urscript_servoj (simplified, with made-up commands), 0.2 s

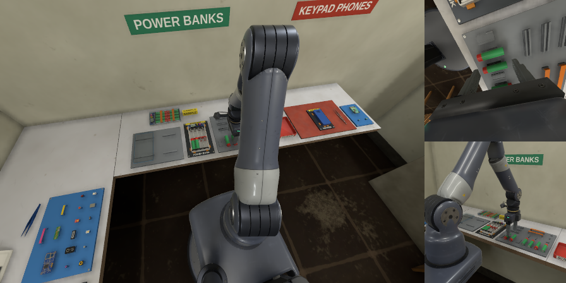R joints 17 44 99 0 37 -101, 451 -121 842, 0 0 -100, 99 -11 0, 74. Torso joints 512. Base. Camera 9 131 1525, 53 -17 -83, -31 -95 0
servoj([0.3028, 0.7612, 1.7312, 0.0062, 0.6484, -1.7672])
rq_move(84)
set_torso([0.512])
set_base([0.000, 0.000, 0.0000])

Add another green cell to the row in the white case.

servoj([0.4253, 0.7825, 1.6944, -0.0040, 0.6633, -1.8821])
